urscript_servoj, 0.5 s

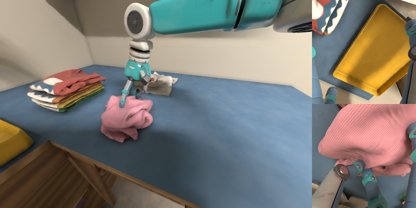R joints 81 8 -73 59 79 -72 0, 504 76 55, 7 20 -98, 41 89 21, 0, tips 0 -7 125, 76 0 122, 0 4 127, -75 0 122. L joints 64 88 -32 109 -73 112 -79, 380 411 318, 0 0 -100, -51 -86 0, 126, tips 0 73 123, 93 0 112, 0 -72 123, -93 0 112. Torso joints 435. Base. Head 0 34. Camera 165 0 246, 83 0 -56, 0 -100 0
servoj([1.4067, 0.1416, -1.2734, 1.0346, 1.3813, -1.2597, 0.0069]) # right
rq_move(255) # right
set_thumb([0.000, -0.007, 0.125]) # right
set_index([0.076, 0.000, 0.122]) # right
set_middle([0.000, 0.004, 0.127]) # right
set_ring([-0.075, 0.000, 0.122]) # right
servoj([1.1139, 1.5312, -0.5602, 1.8979, -1.2819, 1.9572, -1.3759]) # left
rq_move(0) # left
set_thumb([0.000, 0.073, 0.123]) # left
set_index([0.093, 0.000, 0.112]) # left
set_middle([0.000, -0.072, 0.123]) # left
set_ring([-0.093, 0.000, 0.112]) # left
set_torso([0.435])
set_base([0.000, 0.000, 0.0000])
set_head([0.0008, 0.5988])

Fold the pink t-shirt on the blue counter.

servoj([1.4473, 0.1745, -1.2557, 1.0906, 1.4040, -1.3384, 0.0385]) # right
set_thumb([0.000, 0.025, 0.100]) # right
set_middle([0.000, -0.043, 0.084]) # right
set_ring([-0.075, 0.000, 0.121]) # right
set_thumb([0.000, 0.072, 0.123]) # left
set_index([0.096, 0.000, 0.108]) # left
set_ring([-0.096, 0.000, 0.108]) # left
set_base([0.000, 0.000, 0.0004])
